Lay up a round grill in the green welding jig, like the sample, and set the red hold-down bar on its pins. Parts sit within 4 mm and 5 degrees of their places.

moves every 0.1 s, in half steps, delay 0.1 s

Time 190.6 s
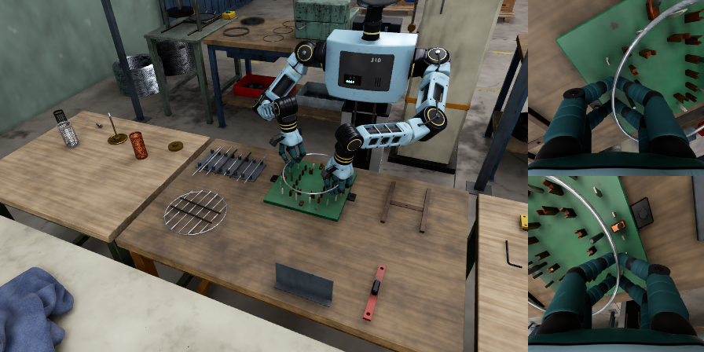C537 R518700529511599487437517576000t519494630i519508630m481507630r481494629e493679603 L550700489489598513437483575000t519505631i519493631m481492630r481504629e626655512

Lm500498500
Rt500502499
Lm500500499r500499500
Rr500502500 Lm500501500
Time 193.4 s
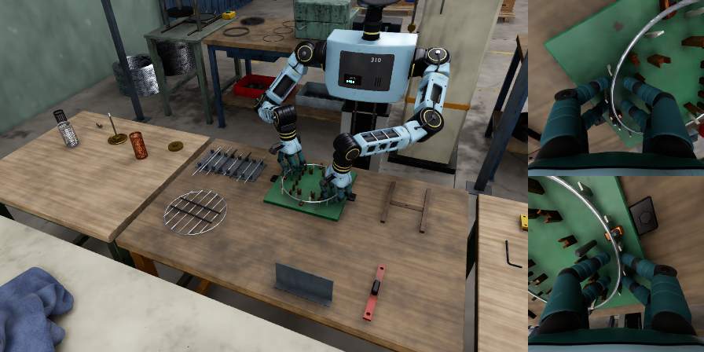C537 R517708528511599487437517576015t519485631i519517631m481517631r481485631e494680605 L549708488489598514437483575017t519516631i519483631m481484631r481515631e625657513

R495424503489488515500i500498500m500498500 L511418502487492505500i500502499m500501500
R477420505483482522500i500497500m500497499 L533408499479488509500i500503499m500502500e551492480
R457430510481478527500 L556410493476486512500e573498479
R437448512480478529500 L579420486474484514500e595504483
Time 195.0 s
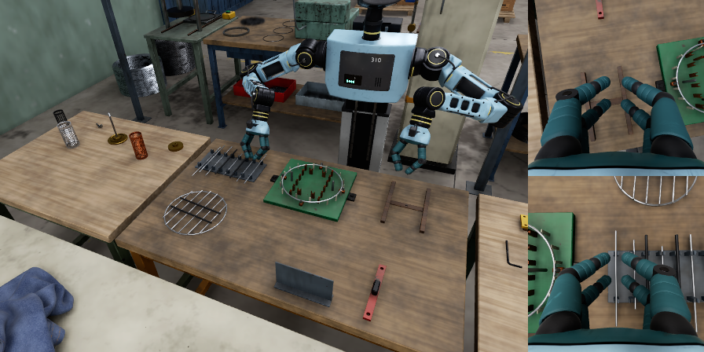C537 R480694534477584451409500542014t519485631i519515631m481515631r481485631e480659636 L602674477470585457418500557015t519515631i519485631m481485631r481515631e689650520

hold
R500500502
hold
hold
hold
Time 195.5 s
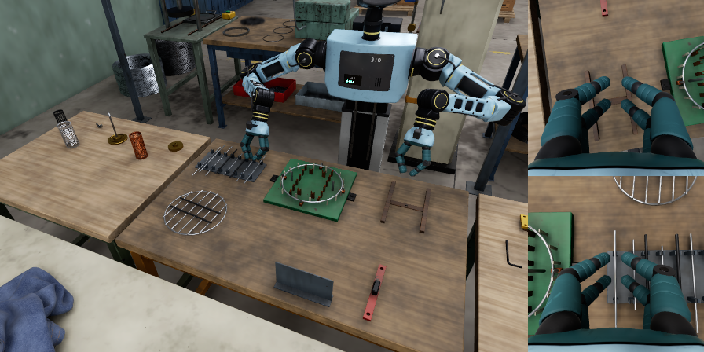C537 R480695534477584451409500542014t519485631i519515631m481515631r481485631e480659636 L604675476470585457418500557015t519515631i519485631m481485631r481515631e691649521

hold
L500500502
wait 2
R502510502
R502520502
R500534500
R500540500
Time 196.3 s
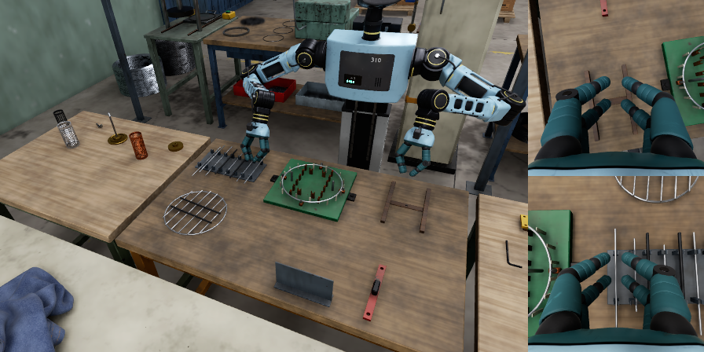C537 R480697534477584451409500542014t519485631i519515631m481515631r481485631e480660636 L604675476470585457418500557015t519515631i519485631m481485631r481515631e691649521

R500544500
R500540502
R500532502
R502522502
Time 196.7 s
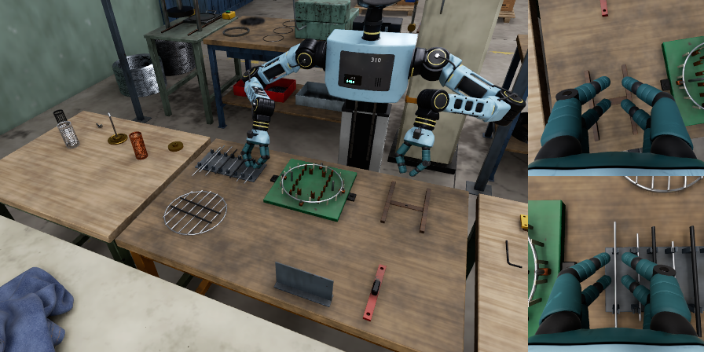C537 R480705533477584451409500542014t519485631i519515631m481515631r481485631e482663636 L604675476470585457418500557015t519515631i519485631m481485631r481515631e691649521

R502512502
hold
hold
hold
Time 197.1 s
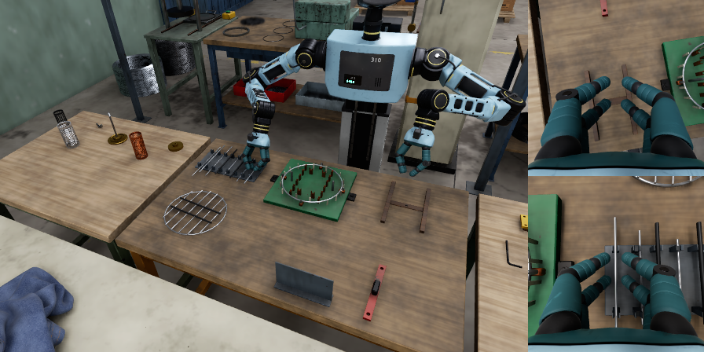C537 R480707533477584451409500542014t519485631i519515631m481515631r481485631e483664636 L604675476470585457418500557015t519515631i519485631m481485631r481515631e691649521

Rt500505500i500494500m500495500r500504500
hold
Rt500505500i500494500r500504500
Rt500505500i500494500m500495500r500504500
Rt500505500i500494500m500495500r500504500
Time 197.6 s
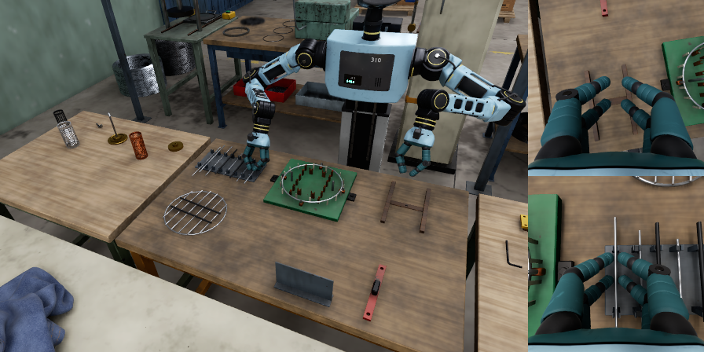C537 R480707533477584451409500542003t519490631i519509631m481511631r481489631e483664636 L604675476470585457418500557015t519515631i519485631m481485631r481515631e691649521

Rt500505500m500495500r500504500
Rt500502500i500498499m500499500r500501500
Rt500503498i500494497m500495498r500505498
hold
Rt500504498i500492497m500494497r500506498
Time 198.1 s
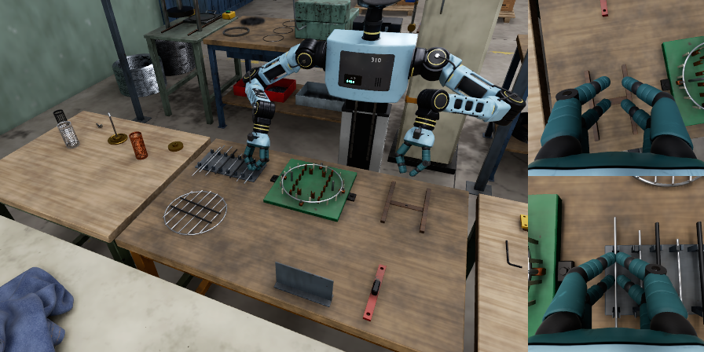C537 R480707533477584451409500542000t519494631i519506631m481508631r481491631e483664636 L604675476470585457418500557015t519515631i519485631m481485631r481515631e691649521

R500496502
R500484502m500494498
R500466502500498500500
R502448502500488500500
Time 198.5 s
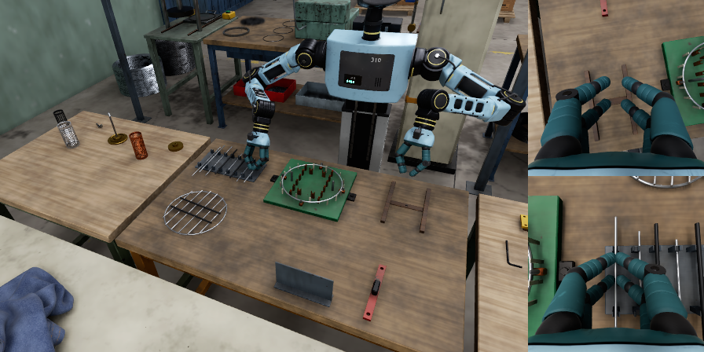C537 R480706533477584451409500542000t519493631i519506631m481508631r481491631e483664636 L604675476470585457418500557015t519515631i519485631m481485631r481515631e691649521

R506436499500476500500i500494498e478458503
R514436491498464500500e477456497
R525442482498458500500
R535454474500456500500t500503499i500494497
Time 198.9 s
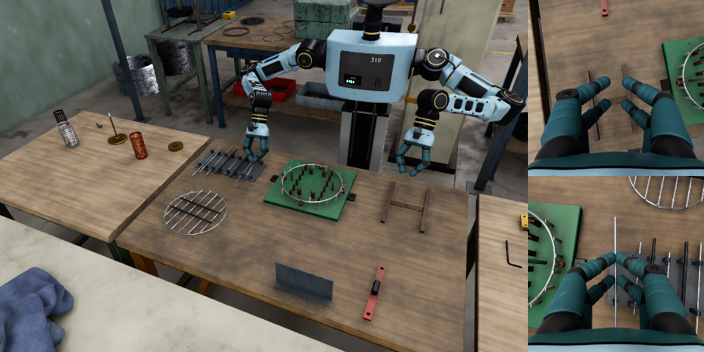C537 R482694532487584447403500524000t519493631i519506632m481508631r481491631e479656636 L604675476470585457418500557015t519515631i519485631m481485631r481515631e691649521

R542464468500456500500
R547474465500456500500i500495497
R551482464500456498500t500503498
R551488462500456498500
